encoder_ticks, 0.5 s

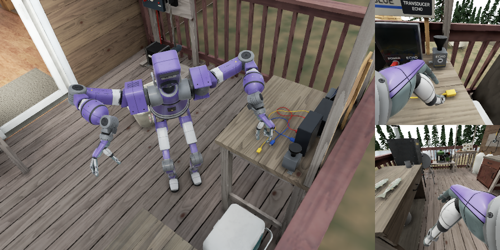R joints 49 111 -5 134 -117 72 -48, 481 -381 155, 54 20 -82, 34 -94 0, 96, tips 15 -12 123, 21 106 124, 4 106 125, -13 107 122. L joints 99 113 -74 127 60 -36 93, 447 434 53, 42 -39 -82, -69 -72 -1, 21, tips 15 -22 125, 15 -72 125, 6 -44 74, -10 -40 66. Torso joints 298. Base. Camera 1374 -67 1256, -69 8 -72, 21 97 -10
2609,3314,1990,3572,714,2863,1506,96,15,-12,123,21,106,124,4,106,125,-13,107,122,3175,3332,1205,3496,2733,1640,3110,21,15,-22,125,15,-72,125,6,-44,74,-10,-40,66,298,0,0,2048

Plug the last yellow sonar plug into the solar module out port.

2610,3314,1990,3572,715,2862,1506,96,15,-12,123,21,106,124,4,106,125,-13,107,122,3177,3246,1151,3494,2575,1615,3248,20,15,-22,125,15,-72,125,6,-44,74,-10,-40,66,298,0,0,2048
